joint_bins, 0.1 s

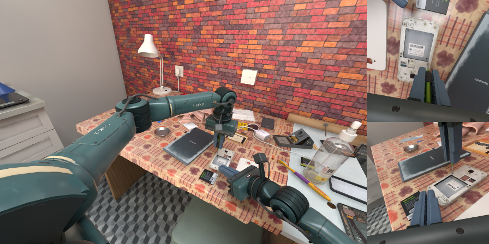R joints 51 17 -72 95 -133 27 7, 486 151 46, 38 86 -34, 92 -40 0, 1. L joints 86 31 -85 65 -94 90 -144, 586 214 58, 1 -1 -100, -3 100 -1, 11. Torso joints 253. Base. Head 35 30. Camera 102 51 455, 71 49 -51, 57 -82 0

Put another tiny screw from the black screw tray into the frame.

128 128 128 128 128 128 128 1 128 128 128 128 128 128 106 0 128 128 128 128 128 128
